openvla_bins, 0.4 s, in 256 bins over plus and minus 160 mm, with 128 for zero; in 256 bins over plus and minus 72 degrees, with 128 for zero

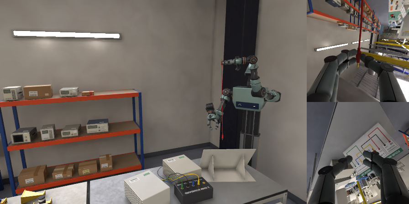R 605 262 1830, 4 92 -40, 78 -28 -56, 25, tips 0 -22 146, 12 20 147, -12 20 147. L 614 -345 1609, -97 7 22, -20 20 -96, 6, tips 0 13 144, 12 -10 146, -12 -10 146. Base. Camera 939, -2 -98 -19

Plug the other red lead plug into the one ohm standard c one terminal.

127 128 129 128 128 128 51 128 128 128 128 128 128 128 128 128 126 128 130 128 128 128 0 128 128 128 128 128 128 128 128 128 113 39 144
